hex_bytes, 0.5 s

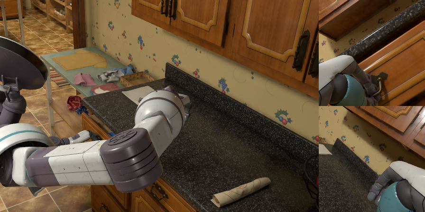R 123 748 1273, 15 95 28, 45 -32 84, 27, tips 21 34 153, 29 82 154, 6 81 155. L -282 1208 1740, 61 67 43, -55 74 -38, 0, tips 22 -52 152, 33 -62 154, 6 -59 152. Base. Camera 1957, 3 47 88, 100 -6 0

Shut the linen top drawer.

800800800800800800C668008008008008008008008008007FB7C8847800800800FFC800800800800800800800800800800800800
